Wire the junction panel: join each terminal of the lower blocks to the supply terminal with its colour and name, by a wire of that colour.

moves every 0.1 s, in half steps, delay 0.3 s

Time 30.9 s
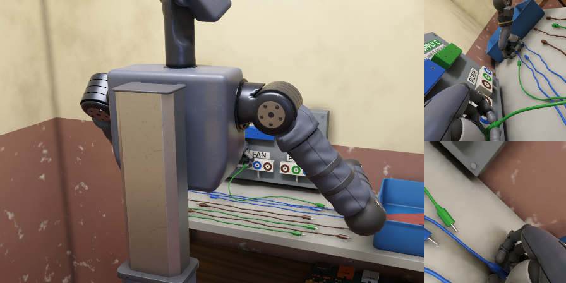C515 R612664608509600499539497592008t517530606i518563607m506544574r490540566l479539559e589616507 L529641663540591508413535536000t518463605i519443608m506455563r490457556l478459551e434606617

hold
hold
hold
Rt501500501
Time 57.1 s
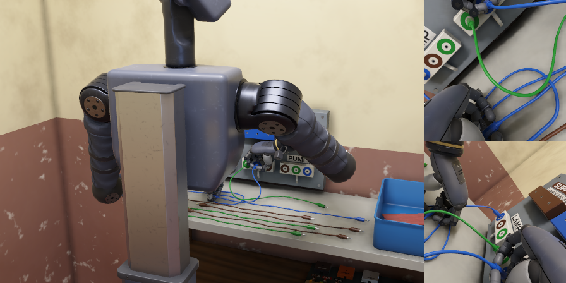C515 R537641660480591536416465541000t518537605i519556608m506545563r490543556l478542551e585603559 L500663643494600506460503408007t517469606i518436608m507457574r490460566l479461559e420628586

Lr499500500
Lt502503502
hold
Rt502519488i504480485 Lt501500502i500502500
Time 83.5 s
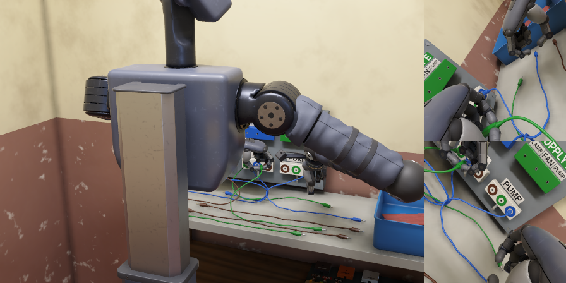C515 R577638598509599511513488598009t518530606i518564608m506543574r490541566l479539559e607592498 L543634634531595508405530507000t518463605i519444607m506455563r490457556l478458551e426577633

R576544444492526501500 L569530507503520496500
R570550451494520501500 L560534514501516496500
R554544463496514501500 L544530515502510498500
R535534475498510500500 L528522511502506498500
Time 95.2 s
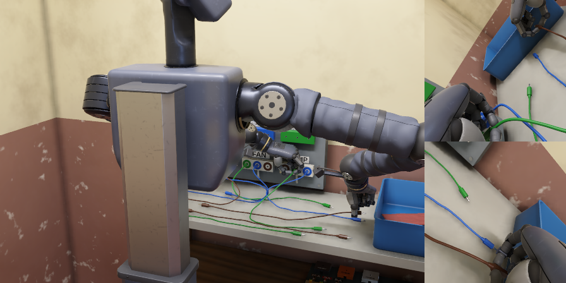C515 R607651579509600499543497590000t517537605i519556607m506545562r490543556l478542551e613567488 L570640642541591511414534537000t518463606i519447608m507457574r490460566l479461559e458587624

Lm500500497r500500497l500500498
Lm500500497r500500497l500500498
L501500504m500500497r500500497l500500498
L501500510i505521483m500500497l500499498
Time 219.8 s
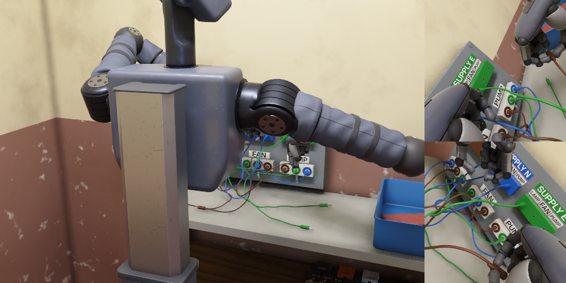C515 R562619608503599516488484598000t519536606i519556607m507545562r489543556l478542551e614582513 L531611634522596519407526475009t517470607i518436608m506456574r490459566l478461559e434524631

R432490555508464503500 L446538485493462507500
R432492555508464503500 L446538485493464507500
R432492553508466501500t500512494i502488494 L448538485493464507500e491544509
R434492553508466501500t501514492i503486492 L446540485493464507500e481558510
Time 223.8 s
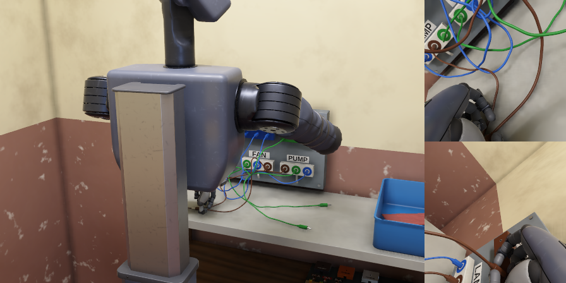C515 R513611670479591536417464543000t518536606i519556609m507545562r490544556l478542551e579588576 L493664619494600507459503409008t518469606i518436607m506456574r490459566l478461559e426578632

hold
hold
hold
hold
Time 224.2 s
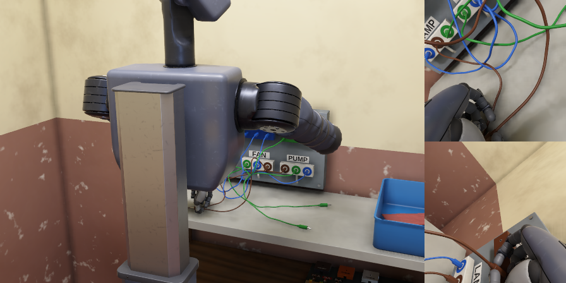C515 R513611670479591536417464543000t518536606i518556609m507545562r490544556l478542551e579588576 L490664620494600507459504409008t518470606i518437608m506456574r490459566l478461559e422578632

Lt500501501
hold
hold
Li499499501
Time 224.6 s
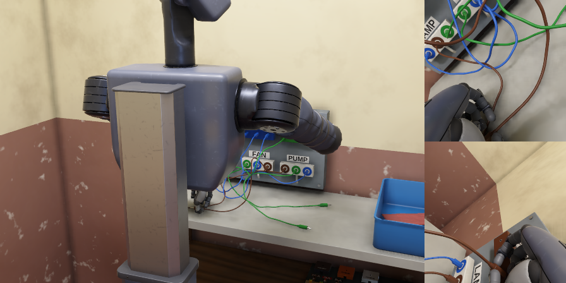C515 R513611670479591536417464543000t518536606i518556609m507545562r490544556l478542551e579588576 L490663620494600507459504409008t518470606i518437608m506456574r490459566l478461559e422578632

hold
hold
Lt500500501
L502500502500500500500
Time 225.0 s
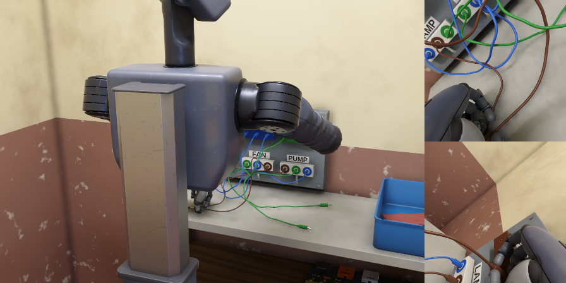C515 R513611670479591536417464543000t518536606i518556609m507545562r490544556l478542551e579588576 L490663620494600507459504409008t518470606i518437608m506456574r490459566l478461559e422578632

hold
hold
hold
R506498503t502516491i504484489 L500504502t499506500i499494500
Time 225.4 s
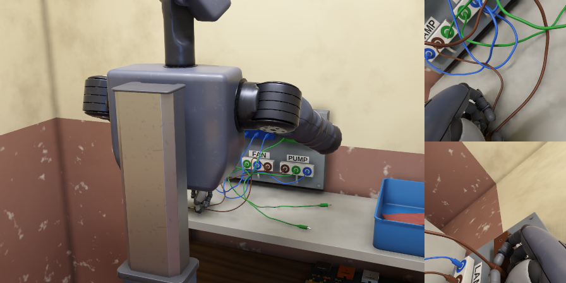C515 R513611671479591536417464543000t518536606i518556609m507545562r490544556l478542551e579588576 L490663620494600507458504409008t518470607i518436608m506456574r490459566l478461559e422578632

R500500498t500504498i501496498 Lt497515500i498485499
Rt500499500i500501500 L499504504498498502500t497516500i498484499
R500500498t501498500i500502500 L497504504498496502500t498514501i498487499
R499500492502496500500t501496501i500503500 L493502505500494500500t500509500i499493499
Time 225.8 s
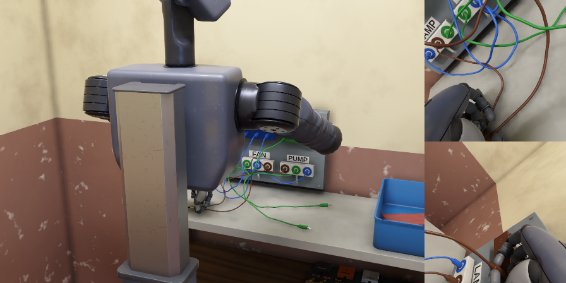C515 R512611670480591536417464543000t518536606i518556609m507545562r490544556l478542551e580588576 L490663621494600507459504409012t517472606i517434608m506456574r490459566l478461559e422578632

R496502488504492498500t500496500i499503499 L491504505500490500500t502506500i500501500
R494502487503490496500i500503499 L490506503500488500500i500505500
R494500487501492496500t500500499 L490506503500488500500t502502499i501506501
Rt500501500i500502500m500499505r500498503l501498502 L488506504500488500500t501501499
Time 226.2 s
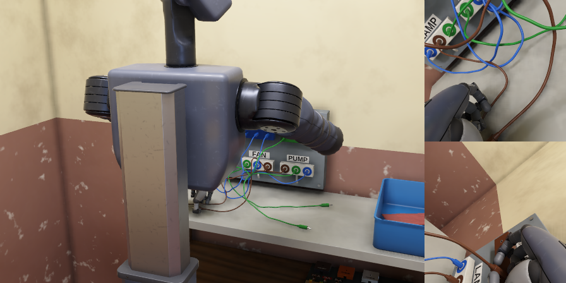C515 R512611669479591537417464542005t518533607i518560609m507545562r490544556l478542551e580589575 L490663622493600506462503408034t515486607i516418607m506456574r490459566l478461559e421578632

R498500498500498498500m500499506r500499503l501497504 L490506503502490502500t501500498
R498500500m500501507r500499505l500499504 L492506503t500499498i500501500
Ri500500499m500500506r500499503l500499503 L496506502500498500500t500499498
Ri500499499m500500505r500497504 L496506501t500499498
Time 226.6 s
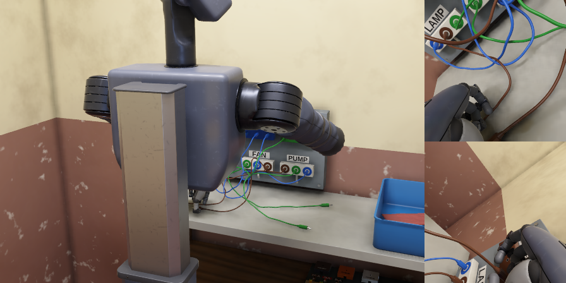C515 R512611667480591537414465538007t518532606i518562608m507544565r490542557l479541552e581589575 L488663623493600505470503405031t517486607i517424607m506456574r490459566l478461559e421579631

Rm500499504r500498504l500500502 Lt500499498i499500501
Rl500500502
Rr500500502 Lt499499499
Rr500500502l501500502 Lt499500500
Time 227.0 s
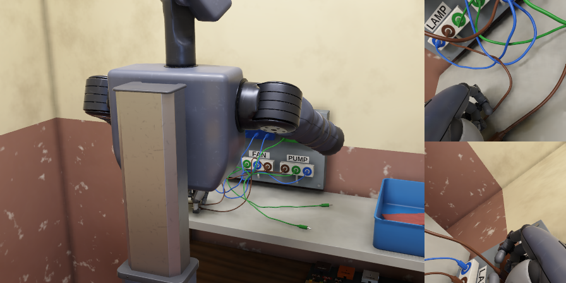C515 R511611667480591537414466537007t518532606i518562608m507544572r490540562l478539556e581589575 L488663623493600506471503404027t517483607i517425607m506456574r490459566l478461559e420580631

hold
Rl501500502 Li499499502
R498500498
hold
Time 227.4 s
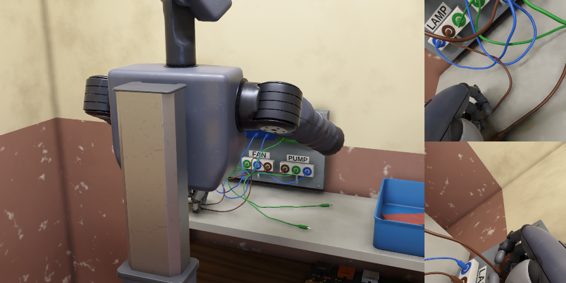C515 R512611667480591537414466537006t518532606i518562608m507544574r490540565l478539558e581589575 L488663623493600506471504404026t517481606i516425607m506456574r490459566l478461559e420580631

Li499498501
hold
Li499498501
Rt500505500i501495500 L506506499
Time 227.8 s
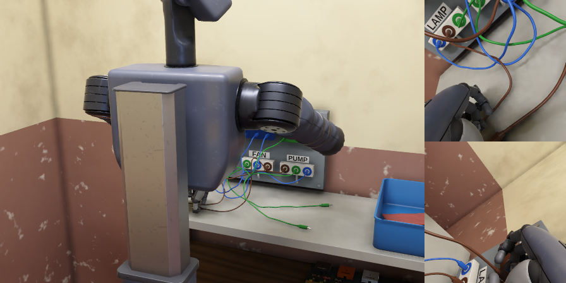C515 R511611667480591537414466537006t518532606i518562608m507544574r490540566l479539559e581589575 L488663623493600506471504404026t517482606i516425607m506456574r490459566l478461559e420580631

L520506497e527502503
Ri500495500 L536504495
Ri500495500 L544504494
Ri500495500 L546506494
Rt500501500i501495500 L544506494
R502500504t500502500i500499500 L542504495
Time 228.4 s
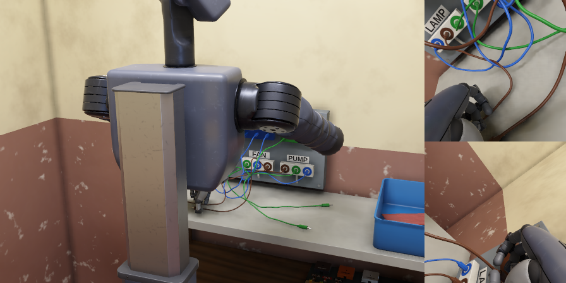C515 R511611667480591537414466537000t518537606i519557608m507544574r490540566l479539559e581589575 L491663623493600506472504404027t517482606i516425607m506456574r490459566l478461559e425580631

R507500509t499499499i500498499 L542502495e540504497
R512500513t501507496i502491495m500500499r500501498l500500499 L526496495
R514500516t502516490i504483489m500500497r500500497l500500497 L497484494498500500500
R514500516t503524484i504478482 L465482496
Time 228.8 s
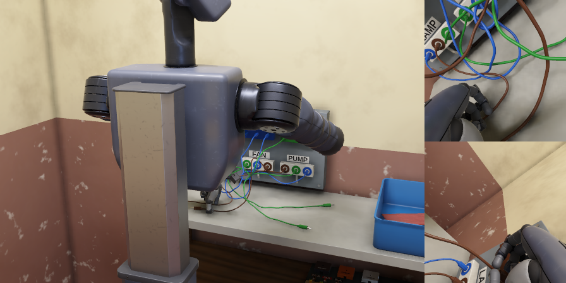C515 R511611667480591537414466537000t518537607i519554608m507544574r490540566l479539559e581589575 L500663622493600506472504404027t517482606i516424607m506456574r490459566l478461559e432583631

R514500518m500500497r500500497 L443490497500498500500i500501499
R519498522i504478482m500500497r500500497l501501498 L435502498498496500500e450492500
Rm500500497l501501498 L439512498498496502500e454492500
R514500512m500500497r500500497l501501498 L458518499
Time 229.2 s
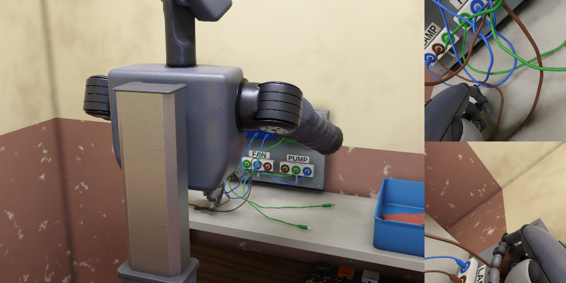C515 R512611668479591536413466537000t519538606i520553608m507544571r490540564l479539557e580588576 L499660620492600505472503404027t517482606i516423609m506456574r490459566l478461559e432581631

R509498507m500500497l500500498 L482524498
R504498503 L496522502
Rm500500497r500501497l500500498
Lt501500500
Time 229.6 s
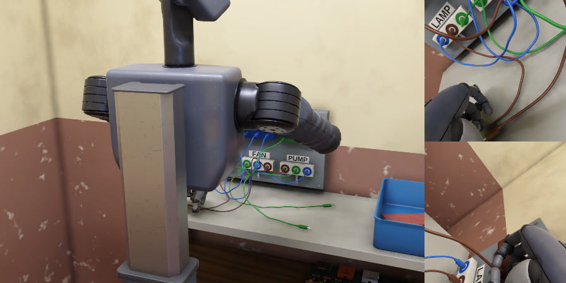C515 R512611669480591536413466536000t519539606i519553608m507544568r490540561l479540555e579588576 L487661619492600505474503403027t517482606i516424608m506456574r490459566l478461559e422580631

hold
Ri505477481m500501498r500501499l500501499
R504500501t502520486i504480484m500501500 Lt501492500i501508500
R500500498t501510493i502491492m500500504r500500503l500500502 L501508504502500500500t501489500i501511500
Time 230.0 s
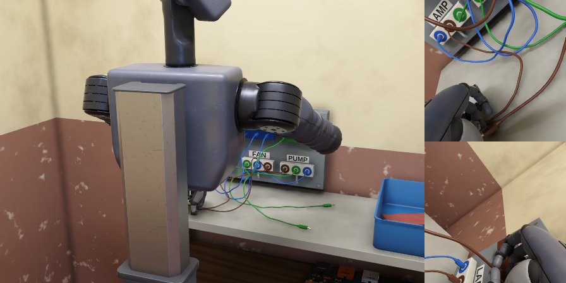C515 R512611669480591537414466537000t519539606i519553608m507544564r490541557l479540552e579588576 L486664619492600505474503403026t516482606i516425607m506456574r490459566l478461559e421581631

R498500496t499497499i499505498m500498508r499501505l501498506 L500506502i501511501
Rt499492501i498511499m499500507r500499507l500499504 L500504500502500500500t501493501i500504501
R501488490t500490502i499511500m499500504 L500502500504500499500t501499500i501503499
R508470481500502500500t500492502m500500502r500500502l500500502 Lt501493497i502512495m500500497r500500498l501499498
R515462460498510500500t500498500i500502500m500500502r500500502 L500502500502500500500t502484492i504521488r500500497
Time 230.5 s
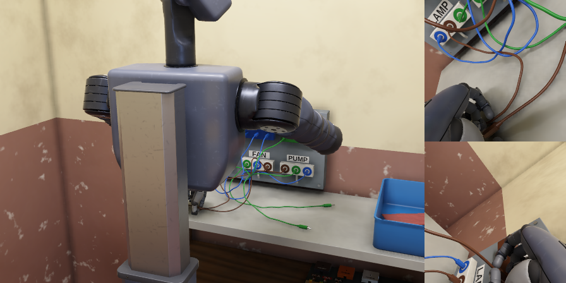C515 R512611669480591537414466537000t518538606i519553608m507544566r490541558l478541553e580588576 L486664620492600505474503403016t516475606i517433607m506456574r490459566l478461559e421581631

R523468430494518499500m500500502r500500502 L500498500504500499500t502481491i504521489m500500497r500500497l501499497
R537482415490524499500i500499500m500500502l500500502 Lt502486495i502514494m500500497r500500497
R554496415490528499500 L502496498t502491498i501511496m500500497r500500497l500500498
R572512428490528499500 L502498500502500500500t502495499i501508497m500500497r500500497l500500498
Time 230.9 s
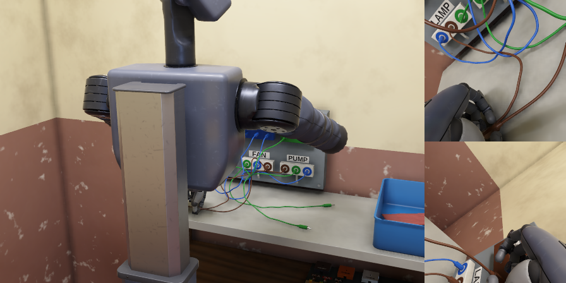C515 R513607666481591537414466539010t518529607i518565608m506543572r490541564l478540557e584587573 L486664620493599507474505404005t517468604i519442605m506456573r490459565l479461558e421582631

R584526447488528500500e555496424 L500502502t501498500i499506498m500500497r500500497l500500498
R589534458488528500500l501499500 L500506500504500498500t501502502i497502500m500500497l500499498
R592534460490526499500 L498506496m500500497r500499498l500499498
R592532460490526499500 L495506495504500499500m500500501r500499500l501500500
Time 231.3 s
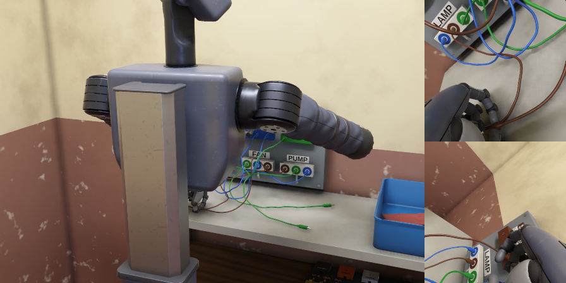C515 R525604647489593534424470558009t518530606i518564608m506543574r490541566l478540559e598587558 L486663620493599509474507404000t517465604i522444607m506456569r490459561l479460555e422582630

R592532460490526499500 L495506493506500499500m500500504r500500503l501501503
R592534460490526499500 L495506491m500500505r500501504
R592534460490526497500 L495506489i500503500m500500504r500501504l500501503
R592534460490526497500 L496506488498500502500m500500503l500501502
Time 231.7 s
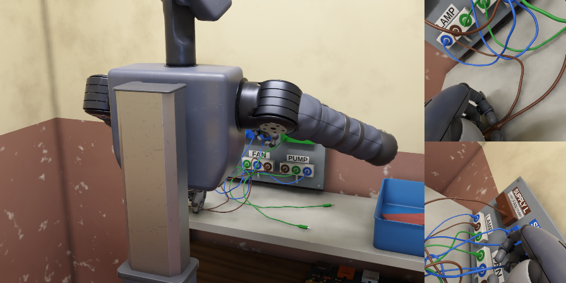C515 R545612637495596528438475574008t517530606i518564608m506543574r490540566l479539559e607586542 L486663620495599512474510404002t518467606i519444608m506456566r490459559l479459553e422583630

R592536462490526499500 L496508488494500503500r500500502l500500502
R588544465490528499500 L496508488492500503500
R583554467490530497500 L496508488492500503500m500500501
R573566473490528497500 L497508490e502500502
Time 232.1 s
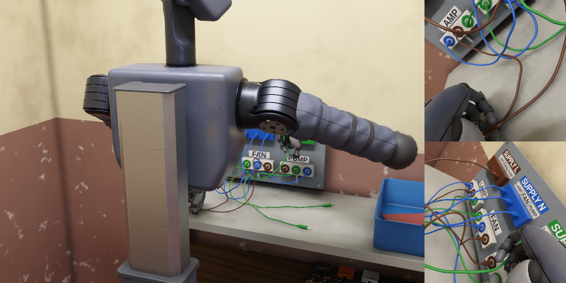C515 R565619628501598521454482587009t517530606i518564608m506543574r490540566l479539559e613582526 L486663619495599514475512404002t518467606i519443608m506456571r490460563l479461557e422584630

R562580480490528497500 L495508491494502501500e502496502
R551590487490528499500 L495508489492502503500
R540594495490526499500 L496510488492500503500
R531580506492522499500e486532518 L497512492492500503500
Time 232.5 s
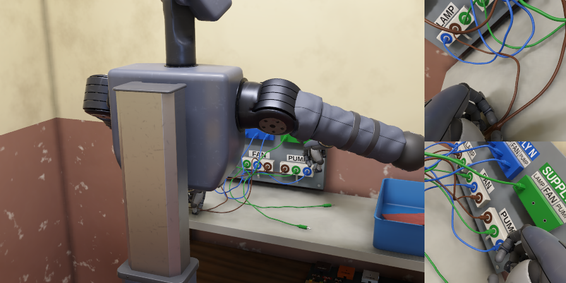C515 R583631620505599513473489596009t517530606i518564608m506543574r490540566l479539559e614580516 L486663617494599510475508404002t518467606i519443608m507456572r490460564l479460558e422584630

R523556519496514499500e487526526 L498514496
R515530520 L498514498
R505512511500502498500 L498514496
hold
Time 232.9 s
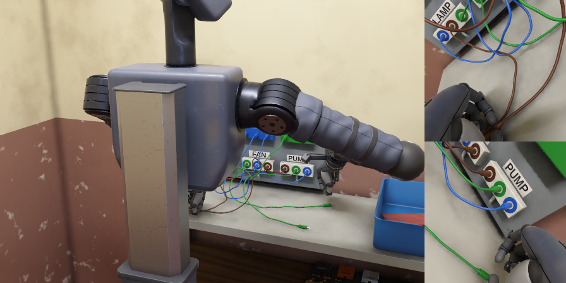C515 R593650619507600504492496600009t517530606i518564608m506543574r490540566l479539559e612586517 L485663616493600506475504403002t518467606i519443608m507456573r490460565l479460558e422583630

hold
hold
hold
hold
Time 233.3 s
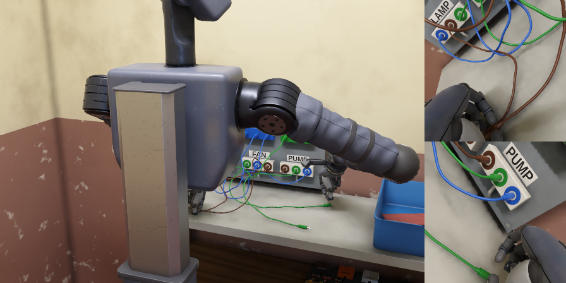C515 R595654621508600504495497600009t517530606i518564608m506543574r490540566l479539559e610589520 L486664617493600506475504403002t518467606i519444607m507456573r490460565l479460558e422582630

R502500500
hold
R502500502
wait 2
L500510498t500498500i500504500
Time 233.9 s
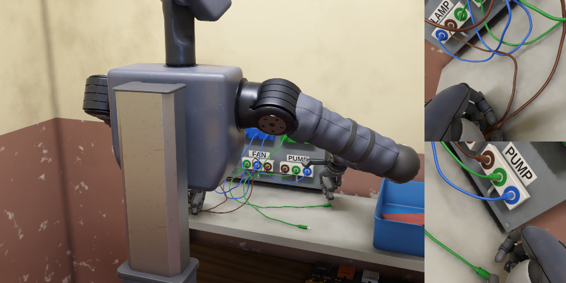C515 R595654621508600504495497600009t517530606i518564608m506543574r490540566l479539559e611589519 L486664617493600506475504403002t518467606i519444607m507456573r490460565l479460558e422582630

L500508498t501491496i502511496m500500499r500500499l500500499
Lt502482490i504518490m500500497r500500497l500500498
Lt503477485i505522484
Lt503478486m500500497r500500497l501499498
L499506496i505522485m500500497r500500497l501499498
